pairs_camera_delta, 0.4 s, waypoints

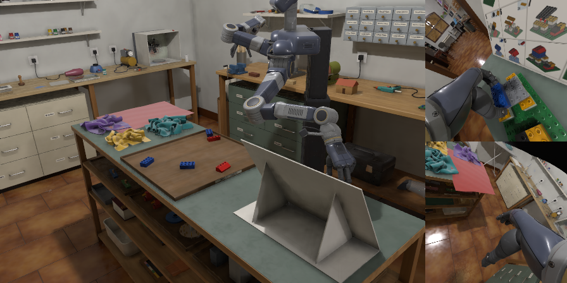R 189 -565 2315, 5 92 39, -99 -1 14, 96, tips 15 -12 123, 21 106 124, 4 106 125, -13 107 122, -28 104 102. L 427 144 1218, 5 93 36, -25 -34 91, 57, tips 15 -6 124, 23 -79 125, 6 -79 125, -10 -43 56, -22 -42 51. Base. Camera 707, -5 -92 -39

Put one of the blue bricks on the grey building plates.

R: position x=+0 y=+0 z=-2 thumb thumb_x=+0 thumb_y=+0 thumb_z=+0 | L: position x=+0 y=+0 z=+1 rotation rx=-0.1 ry=+0.0 rz=+0.0 grip=+5 thumb thumb_x=+0 thumb_y=+4 thumb_z=+0 index index_x=+0 index_y=-3 index_z=+0 middle middle_x=+0 middle_y=-3 middle_z=+0 ring ring_x=+0 ring_y=+0 ring_z=+0 little little_x=+0 little_y=+0 little_z=+0
